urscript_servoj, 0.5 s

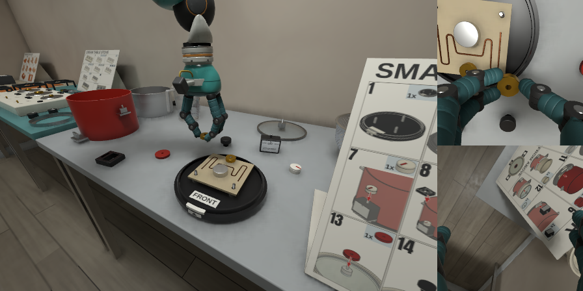R joints 102 90 -78 100 107 -94 -12, 440 -375 300, 0 0 -100, 71 71 0, 126, tips 0 -75 146, 12 74 147, -12 74 147. L joints 114 70 -126 103 -71 51 141, 458 296 105, 0 -4 -100, -19 98 -4, 17, tips 0 18 145, 12 -16 146, -12 -17 146. Torso joints 473. Base. Head 36 29. Camera 181 53 272, 71 51 -48, 59 -81 0
servoj([1.7801, 1.5689, -1.3648, 1.7445, 1.8757, -1.6489, -0.2067]) # right
rq_move(0) # right
set_thumb([0.000, -0.075, 0.146]) # right
set_index([0.012, 0.074, 0.147]) # right
set_middle([-0.012, 0.074, 0.147]) # right
servoj([1.9912, 1.2279, -2.1913, 1.7902, -1.2309, 0.8903, 2.4690]) # left
rq_move(220) # left
set_thumb([0.000, 0.018, 0.145]) # left
set_index([0.012, -0.016, 0.146]) # left
set_middle([-0.012, -0.017, 0.146]) # left
set_torso([0.473])
set_base([0.000, 0.000, 0.0000])
set_head([0.6260, 0.5047])

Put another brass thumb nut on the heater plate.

servoj([1.7802, 1.5687, -1.3646, 1.7457, 1.8755, -1.6480, -0.2055]) # right
servoj([1.9906, 1.2276, -2.1911, 1.7888, -1.2298, 0.8912, 2.4674]) # left
rq_move(251) # left
set_thumb([0.000, 0.011, 0.143]) # left
set_index([0.012, -0.012, 0.144]) # left
set_middle([-0.012, -0.012, 0.144]) # left
set_base([0.022, -0.077, 0.1449])
set_head([0.6246, 0.5047])
